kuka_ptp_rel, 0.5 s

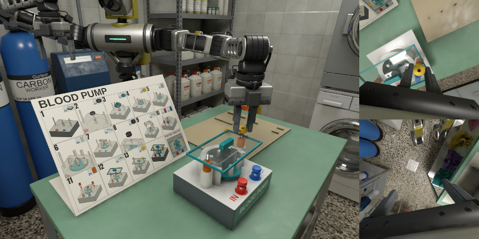R joints 122 52 -90 128 -59 98 -102, 295 -171 314, 0 0 -100, 0 100 0, 110. L joints 85 52 -75 45 80 -96 6, 530 503 174, 0 0 -100, -23 97 0, 27. Torso joints 475. Base. Camera 1110 396 440, -91 -11 -40, -12 99 1

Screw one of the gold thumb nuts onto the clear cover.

R: PTP_REL {A1 -0.01, A2 -0.11, A3 -0.02, A4 -0.07, A5 -0.01, A6 -0.01, A7 0.03}
L: PTP_REL {A1 -1.09, A2 -0.05, A3 0.12, A4 -0.20, A5 0.06, A6 1.01, A7 -0.15}
L: GRIP(0.3)
